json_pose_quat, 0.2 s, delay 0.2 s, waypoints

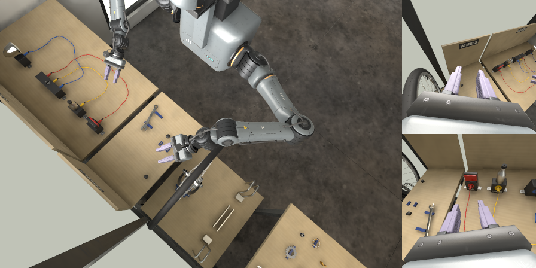R 425 -324 210, 77 28 -58, 34 -94 0, 42. L 580 219 500, 68 -47 -57, -57 -82 -1, 36. Base. Camera 688 377 1458, -28 -10 -95, -65 75 11
{"right": {"position": [0.425, -0.324, 0.210], "rotation": [0.078, -0.874, -0.153, -0.454], "gripper": 0.042}, "left": {"position": [0.580, 0.219, 0.500], "rotation": [0.137, 0.845, -0.267, 0.443], "gripper": 0.036}, "base": [0.000, 0.000, 0.000]}

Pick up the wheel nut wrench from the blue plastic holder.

{"right": {"position": [0.424, -0.325, 0.210]}, "left": {"position": [0.580, 0.219, 0.501]}, "base": [-0.007, -0.064, 0.000]}
